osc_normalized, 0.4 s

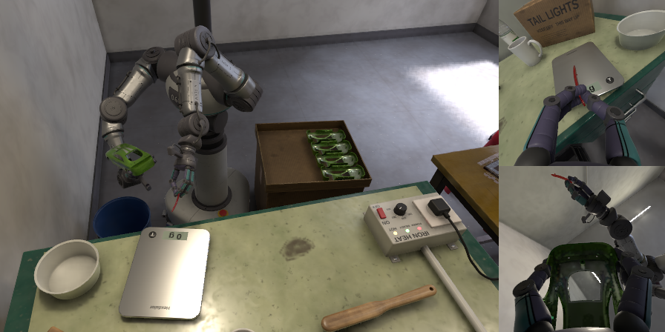R 382 67 807, 14 64 76, -98 20 1, 64, tips 0 -38 96, 8 37 97, -8 38 97. L 440 255 868, 82 32 -47, 15 -92 -37, 0, tips 0 4 96, 8 -1 96, -8 -4 96. Camera 819 663 1491, -62 -35 -70, -52 85 3

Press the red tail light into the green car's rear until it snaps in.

[-0.022, 0.022, -0.005, 0.007, -0.014, 0.133, -0.18, 0.000, 0.000, 0.000, 0.000, 0.000, 0.000, 0.000, 0.000, 0.000, -0.071, -0.350, 0.031, 0.222, 0.172, -0.193, 1.00, 0.000, 0.000, 0.000, 0.000, 0.000, 0.000, 0.000, 0.000, 0.000]
